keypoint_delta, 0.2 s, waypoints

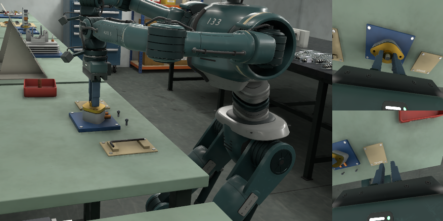R -241 278 1433, -1 100 1, -38 -1 93, 18. L -187 349 1211, 0 100 -1, -38 1 93, 25. Base. Camera 417, 2 29 96, 100 -7 0

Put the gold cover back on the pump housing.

R500500500 L500502500509499476490500523 B500500500
